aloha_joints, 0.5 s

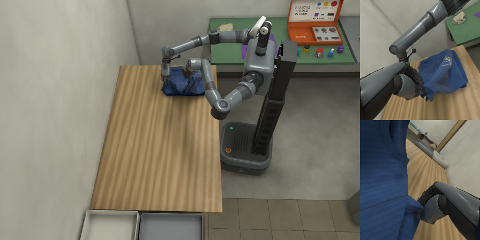R joints 71 26 -57 56 101 -69 -58, 663 -4 114, 0 0 -100, -4 100 0, 3, tips 16 37 124, 24 56 125, 6 56 126, -13 49 121. L joints 74 84 -58 136 93 -59 22, 475 99 294, -3 5 -100, -63 78 6, 0, tips 18 -46 123, 25 -62 122, 6 -55 127, -13 -54 121. Torso joints 658. Base. Camera 167 1461 1758, 16 -56 -81, -97 -22 -5
[1.291, 1.464, -1.006, 2.373, 1.615, -1.028, 0.377, 0.00, 0.018, -0.046, 0.123, 0.025, -0.062, 0.122, 0.006, -0.055, 0.127, -0.013, -0.054, 0.121, 1.232, 0.459, -0.997, 0.982, 1.765, -1.210, -1.013, 0.03, 0.016, 0.037, 0.124, 0.024, 0.056, 0.125, 0.006, 0.056, 0.126, -0.013, 0.049, 0.121, 0.658, 0.000, 0.000, 0.000]

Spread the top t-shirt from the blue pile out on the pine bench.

[1.291, 1.464, -1.006, 2.373, 1.615, -1.028, 0.377, 0.00, 0.021, -0.072, 0.110, 0.025, -0.055, 0.120, 0.006, -0.041, 0.120, -0.013, -0.054, 0.121, 1.248, 0.468, -0.986, 0.989, 1.764, -1.223, -0.987, 0.00, 0.020, 0.067, 0.110, 0.023, 0.039, 0.118, 0.006, 0.045, 0.121, -0.013, 0.049, 0.121, 0.658, 0.000, 0.000, 0.000]
